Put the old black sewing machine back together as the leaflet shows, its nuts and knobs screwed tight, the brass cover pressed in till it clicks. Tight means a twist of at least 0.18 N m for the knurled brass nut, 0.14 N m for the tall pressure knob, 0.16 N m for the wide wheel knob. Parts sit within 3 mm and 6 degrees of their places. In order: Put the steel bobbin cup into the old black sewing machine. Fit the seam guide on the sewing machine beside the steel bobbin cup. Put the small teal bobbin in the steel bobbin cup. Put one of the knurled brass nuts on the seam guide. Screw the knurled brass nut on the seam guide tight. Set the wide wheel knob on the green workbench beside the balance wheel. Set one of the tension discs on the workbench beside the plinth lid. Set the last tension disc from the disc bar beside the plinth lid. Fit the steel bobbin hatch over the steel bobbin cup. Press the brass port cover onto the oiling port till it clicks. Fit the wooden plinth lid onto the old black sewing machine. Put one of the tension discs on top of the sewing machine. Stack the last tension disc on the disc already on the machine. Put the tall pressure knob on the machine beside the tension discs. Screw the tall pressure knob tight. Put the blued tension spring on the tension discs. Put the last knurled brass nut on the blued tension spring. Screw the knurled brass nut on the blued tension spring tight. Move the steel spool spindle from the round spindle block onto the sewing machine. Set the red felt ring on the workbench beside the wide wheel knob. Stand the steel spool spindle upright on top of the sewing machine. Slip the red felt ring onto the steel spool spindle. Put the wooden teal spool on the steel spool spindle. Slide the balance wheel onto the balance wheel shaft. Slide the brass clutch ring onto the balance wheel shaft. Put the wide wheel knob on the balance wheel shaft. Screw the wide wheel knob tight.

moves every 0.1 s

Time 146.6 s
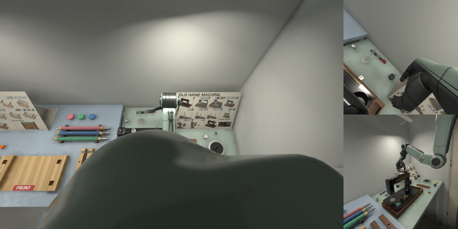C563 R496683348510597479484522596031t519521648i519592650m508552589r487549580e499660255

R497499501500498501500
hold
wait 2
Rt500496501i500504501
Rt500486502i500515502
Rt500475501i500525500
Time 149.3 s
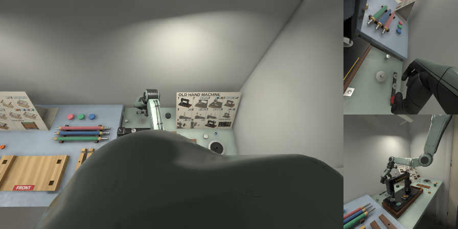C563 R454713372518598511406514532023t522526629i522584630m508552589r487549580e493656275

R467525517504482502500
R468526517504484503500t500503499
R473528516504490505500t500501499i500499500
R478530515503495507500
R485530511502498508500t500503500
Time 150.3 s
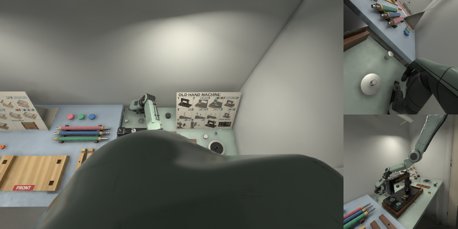C563 R437737383503598520401500514017t522531628i523582630m508552589r487549579e486647295

hold
R500500500
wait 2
R500505500
R500509501
R500509501
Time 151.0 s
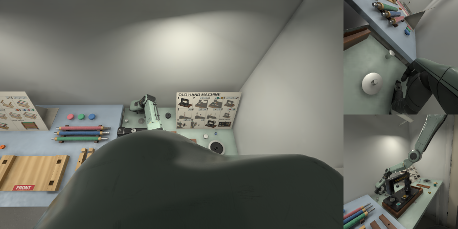C563 R437739383503598520401500514017t522531628i523582630m508552589r487549580e486646296

R500507500
R500504500
hold
hold
Rt500501500i500499501
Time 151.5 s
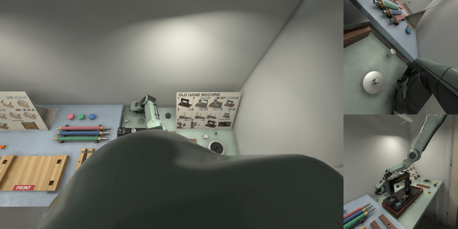C563 R437741383503598521401500514017t522531628i523582630m508552589r487549580e486646297

Rt500505500i500496500
hold
Ri500496500
Ri500496501
Rt500501500i500496501
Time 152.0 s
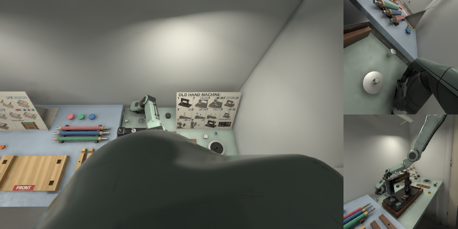C563 R437741383503598521401500514010t522536629i523576630m508552589r487549580e486646297

Rt500502500i500499500
Rt500500499i500499499r500500499
R500501500t501503498i501496498m500500497r500500496
Rt501505497i501494497m500500496
R500499500i501494498m500500496r500500496
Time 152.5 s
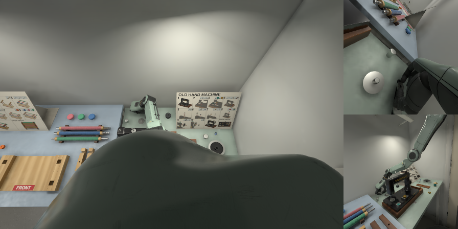C563 R437741383503598520401500514009t522536628i524575630m508552586r487549576e486646297

R500493500t501507497i501493498m500500496r500500497
R501485499499499499500m500500496r500500497
R509476494497497495500m500500496r500500497
R520470488495495492500t500507498i501493497m500500496r500501497
R534472481492495494500
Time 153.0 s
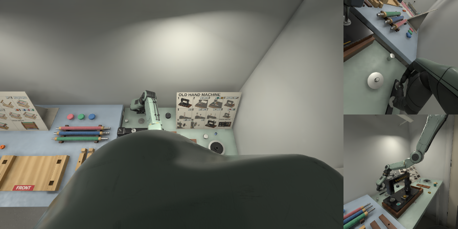C563 R444729379509598516401508509009t522536628i524575630m508552580r487549571e488649292

R544478475489497498500m500500497r500501497
R551484473491499501500
R553488473494501504500m500501498r500501497
R554492472498502506500
R555493472502502506500
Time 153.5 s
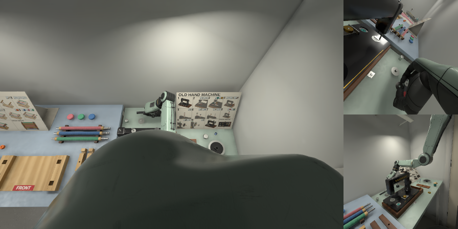C563 R472722364503600507400502508009t522536629i524575630m508553577r487551568e499655279

R555494472506504505500
R555495472509506504500
R555497473511509502500
R555498474513513500500
R555501476511515499500
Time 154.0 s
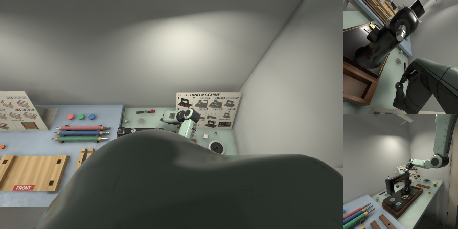C563 R502719350500596527403493525009t522536629i524575630m508553577r487551567e502660254

R556504477508516498500
R556508481503517498500
R556512483499518498500
R556516485495517498500
R554520487493516499500
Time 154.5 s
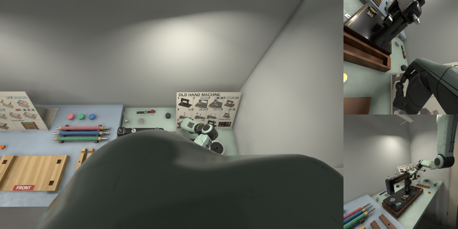C563 R533725340510596526415494553009t522536629i524575630m508553577r487551567e501661247

R550526489493514499500
R543532490492512499500
R528532494494508499500
R514528497497504499500
R505520499
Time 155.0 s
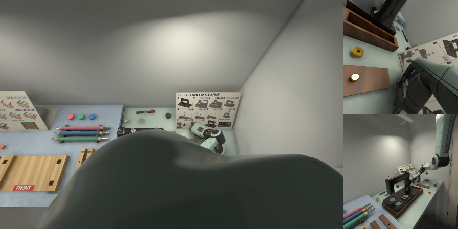C563 R549741336513598515425500566009t522536629i524575630m508553577r487551567e508660254

R502510500
R500504499t501506497i501494497m500501499r500501500
Rt501504498i501496498
R500501500t501503499i501497499m500500501r500500501
hold
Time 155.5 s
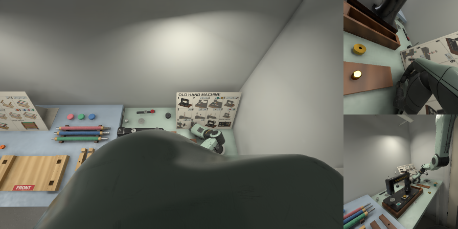C563 R550743336514598515425500566009t523536629i524575630m508554577r487551568e509660254

Rt500502499i500498499
R500500500500501500500t500501500i500499500m500500499
Rt500499500i500501500r500501499
R500499500i500501500
R500497500t500499500i500502500
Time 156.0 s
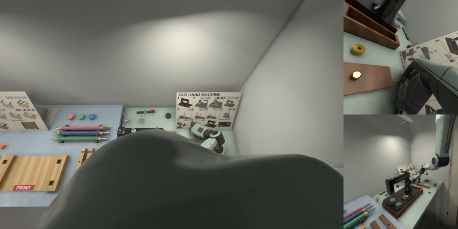C563 R550742336514598515425500567010t523535629i524576630m508554576r487552567e509660254

R500490500t500496500i499505500m500499506r500498505
R497482500500498499500i499506500m500500507r500496508
R487472504501493496500m500500507r500497508
R474465509503487492500m500500507r500499506
R460466514506481488500m500499506r500500504
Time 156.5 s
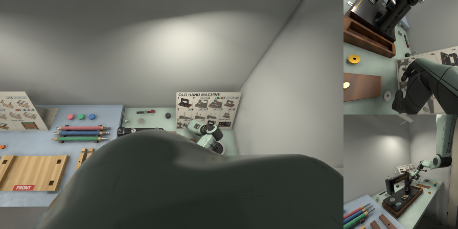C563 R542728339520596521417505555017t523531629i523582630m508553587r487548577e504661250

R451472516507476486500r500500503
R446478518508474487500m500500502
R445482519508474489500
R445486520508475490500
R444489521507476492500
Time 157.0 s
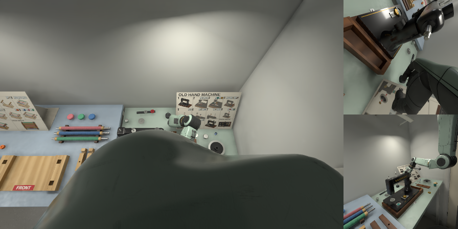C563 R512717350526585546404522514017t523531629i523582630m508553589r487548579e498661244

R444491522506477494500
R444493523504478496500
R446497525500481500500
R446501529497484503500
R448506532493489506500
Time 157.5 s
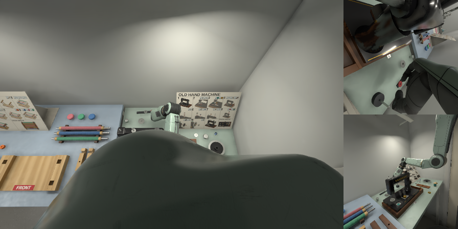C563 R482715364512584553405525481017t523531629i523582630m508553590r487548580e500660256

R449509532489495509500
R454511530487502509500
R459512528486508508500
R462515525486512508500
R466520523488516507500
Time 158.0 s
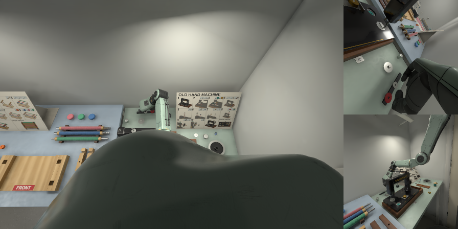C563 R458723378504595530401507488017t523531629i523582630m508553590r487548580e495653283

R470524521490519507500
R478526516493516506500
R488528509497511504500
R495522503500506502500
R499513500
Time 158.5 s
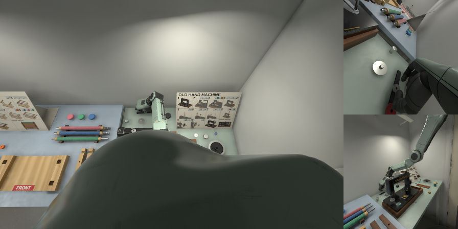C563 R450736384503598520400501509017t523531629i523582630m508553590r487548580e491647295

R500506500
hold
hold
hold
hold
R500504500
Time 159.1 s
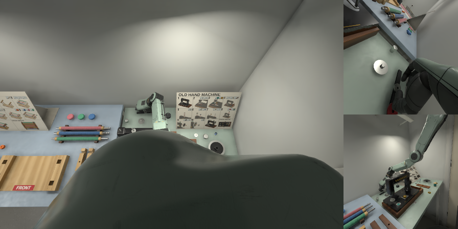C563 R450737384502598521400500509017t523531629i523582630m508553590r487548580e491647296

R500508501500500501500
R500508501
R500506500
R500503500
hold
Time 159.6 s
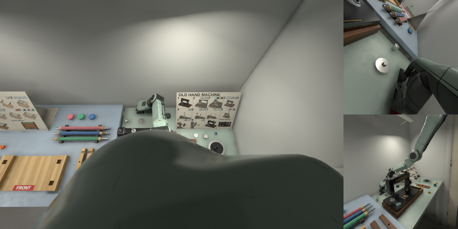C563 R450741384502598521400500509017t523531629i523582630m508553590r487548580e491646298

hold
Rt499504500i500497500
Rt500505500i501495500
Rt500504500
Rt500502500i500495500
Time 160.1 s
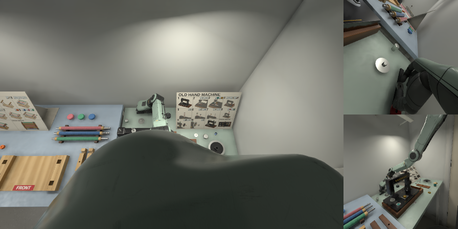C563 R450741384502598521400500509010t522535629i524578630m508553590r487548580e491646298

Ri500495500
Rt500498500i500499500
Rt500501498i500498498m500500498r500500498
Rt501503498i501498498m500499496r500500496
R500496500t500502499
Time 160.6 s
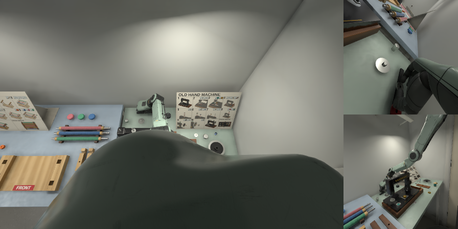C563 R450741384502598521400500509010t522535628i524575630m508553588r487548578e491646298

R500489500t501504499i501496499m500500496r500500496
R505480496500495500500t500504499i500495499m500500496r500500497
R513472488499485499500t500505498m500500496r500501497
R522472482501483500500t500506498i501494498m500500496r500501497
R529480479505489503500t500507497i501493497m500500497r500501497
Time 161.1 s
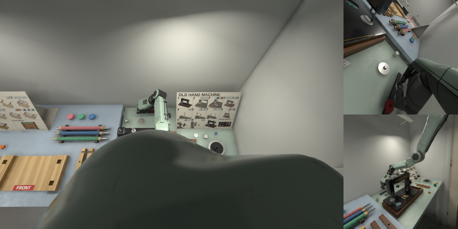C563 R455729380498598522400500493009t522536629i524575630m508552581r487549572e495649292

R532486476507494504500t501508497i502492497m500501497r500501497
R536488473508498506500
R542491468509502510500i501492497m500501497r500501498
R547494465508508510500
R549496464504514507500
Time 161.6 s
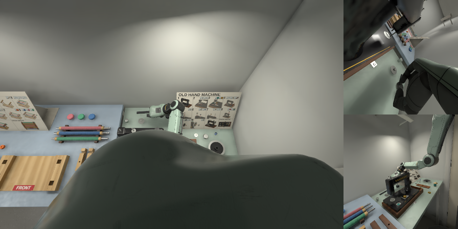C563 R476723365485592537401487492009t522535629i524574631m508553576r487551568e502659266

R550498465500517504500
R550500468497519500500
R550502471494518497500
R551504473493515495500
R554508476493512494500
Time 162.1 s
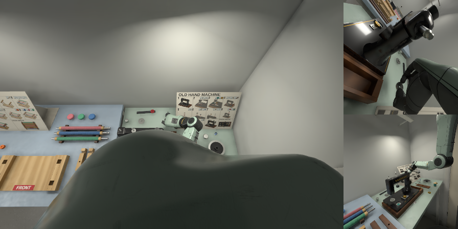C563 R504722348497593536404487524009t522535629i524574631m508553576r487551568e500661248

R554512478492508494500
R552518481492504495500
R548527484491501496500
R537532488492499497500
R522531493494498498500
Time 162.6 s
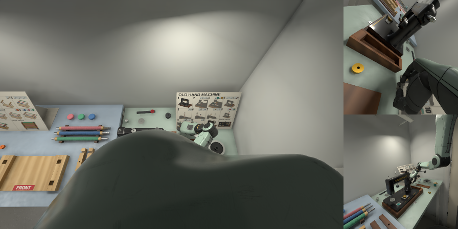C563 R530734337505597523405498531009t522535629i524574631m508553576r487551568e506660254

R509526496
R502516498
R501508499
hold
hold
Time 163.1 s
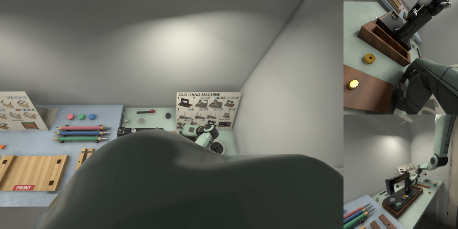C563 R533742336506598520405499530009t522535629i524574631m508553576r487551568e509660257

Rt500506498i501494497r500501499
R500500500500501500500t500502499i500497499r500501500
R499499500t500499500i500501500r500499500
R499497500500499500500r500499501
R500491500t500499500i500502500
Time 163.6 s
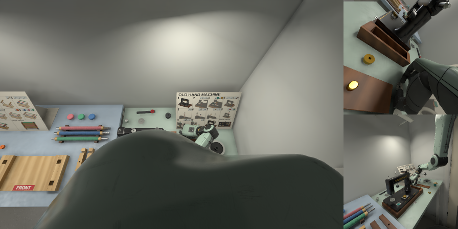C563 R533742336506598520405500530010t522535629i524575631m508553576r487551568e508660256

R499483501500500500500t500497500i499505500m500499504r500499504
R490474503502503501500t500495500i499507500m500499508r500499506
R479468507505506503500t500497500m500498509r500498507
R465471511506504505500i500502500m500500507r500499506
R453478514505500506500m500501505r500499505
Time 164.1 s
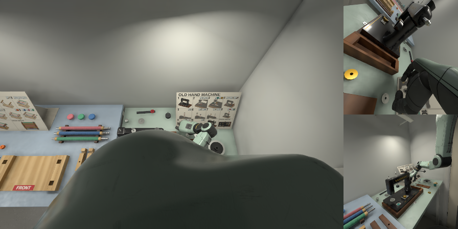C563 R526729339505597524407496535017t522530629i523582631m508551585r487549575e503661250

R448486517503495507500r500500503
R447491519501490507500m500500502
R447494520499485506500
R446495520497481506500
R445497520495478505500
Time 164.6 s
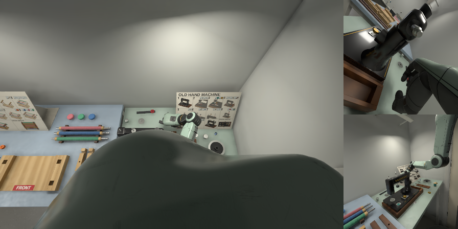C563 R494723349488597524402485515017t522531629i523582631m508552589r487548579e503660256

R445497520494477502500
R444498520492479498500
R442499519491483495500
R441501518491487492500
R442505516491490490500
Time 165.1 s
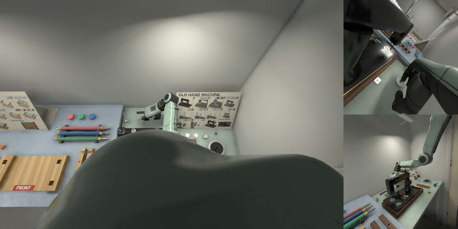C563 R463723358490599504402491482017t522531629i523582631m508552589r487548579e499654282

R445512514494496491500
R452519512498502494500
R469523506501504497500
R486523502502503500500
R496518500502502501500
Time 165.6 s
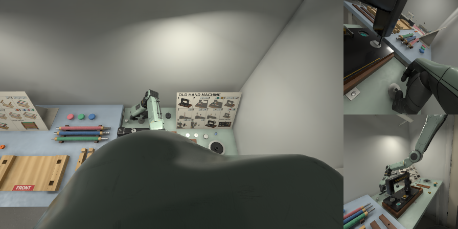C563 R443733363501600498402501482017t522531629i523582631m508552589r487548579e489647295

R499510501
R500505500
hold
hold
hold
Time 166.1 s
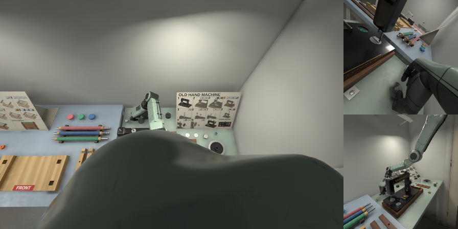C563 R443736363501600500401501483017t522531629i523582631m508552589r487548579e489647296

hold
R499502500t500504500i500496500
R499505500500500501500t500505500i500494500
R499506500i501494500
R500506500
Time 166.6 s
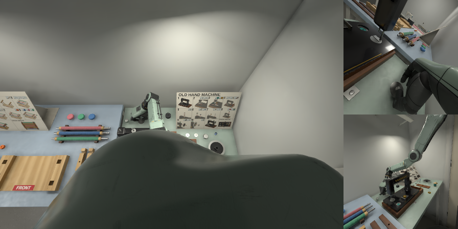C563 R443737363500600499401500483011t522534629i523577631m508552589r487548579e488646297

R500506500t500502500
R500505500
Rt500502500
Rt500499499i500498499
Rt500501498i500495498m500500498r500500498
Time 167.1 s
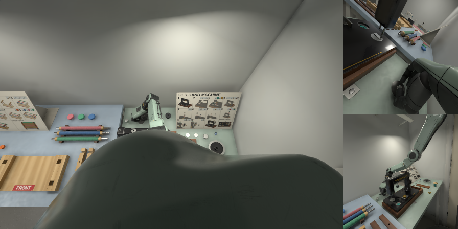C563 R442739363500600500401500483007t522537629i524575631m508552589r487548579e488646298

Rt500501500i500499500m500500501r500500501
Rt500502500i500499500m500501500r500500501
Rt500501501i500498501m500500501
Rt500504500i501495500
Rt500504500
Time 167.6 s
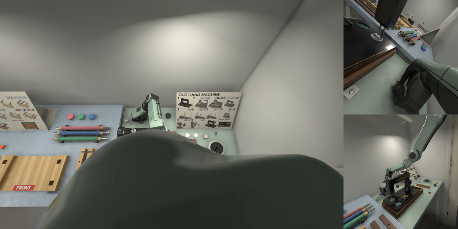C563 R442739363500600500401500483001t522540629i525569631m508552589r487548580e488646298

Rt500504500i501495500
Rt500504500i500495500
Rt500500499i500499499
Rt501503497i501497497m500500498r500500498
Rt501506496i501494496m500500496r500500496
Rt501507497
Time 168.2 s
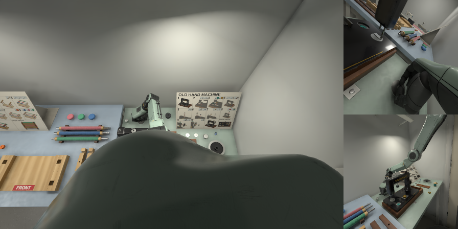C563 R443739363500600500401500483000t522541628i525567630m508552587r487548577e488646298

R500499500t501508497i501493497m500500496r500500496
R500493500m500500496r500500497
R500486500i502492496m500500496r500500497
R499475500500499500500m500500496r500501497
R497465500498498500500
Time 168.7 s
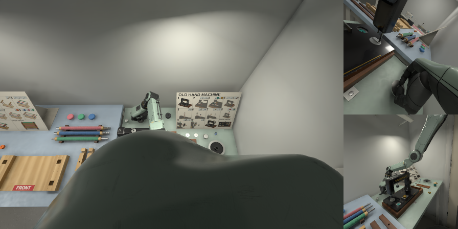C563 R442733363500600500402500483000t523542629i525567631m508552581r487549572e489648294

R494455500498498500500m500500496r500501497
R492448500499499501500
R490446500499500502500m500501497r500501497
R489445500
R489445500499500501500
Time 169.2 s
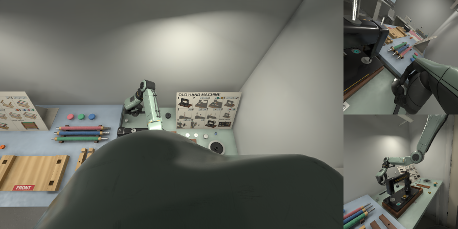C563 R438705363498600499402498481000t522542629i525567631m508553576r487550568e488649291

R490444501m500501500r500501499
R490444501
R489445500
R489448500499500499500
R491450500500501499500
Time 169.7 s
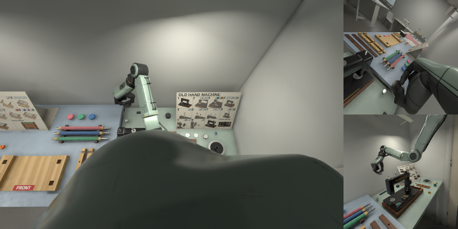C563 R433678363498600499402498481000t522542629i525567631m508554576r487551567e485646296

R493461500501501499500
R495472500501501499500
R497483500
R499491500
R499497500
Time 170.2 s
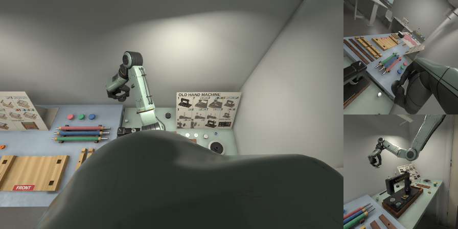C563 R430661363499600500401500483000t522542629i525567631m508554576r487551567e482643300

hold
hold
hold
B496500500
B486500500
